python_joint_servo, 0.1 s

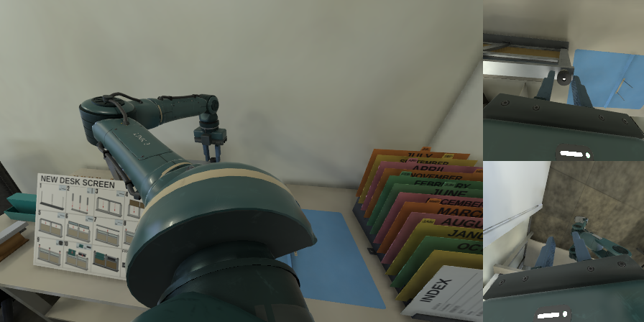R joints 103 95 -82 133 -76 106 114, 276 -371 290, 0 0 -100, -96 -28 0, 34. L joints 72 135 -83 87 103 -85 16, 42 696 243, 0 0 -100, 90 -43 0, 34. Torso joints 413. Base. Head 80 31. Camera 46 89 585, 16 85 -51, 98 -18 0
right.servo_j([1.802, 1.651, -1.431, 2.316, -1.329, 1.857, 1.986])
right.gripper.move(0.034)
left.servo_j([1.255, 2.357, -1.451, 1.518, 1.804, -1.479, 0.286])
left.gripper.move(0.034)
torso.move(0.413)
base.move(0.000, 0.000, 0.000)
head.move(1.389, 0.535)

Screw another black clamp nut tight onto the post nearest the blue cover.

right.servo_j([1.803, 1.652, -1.431, 2.317, -1.329, 1.857, 1.986])
left.servo_j([1.228, 2.361, -1.454, 1.520, 1.825, -1.457, 0.796])
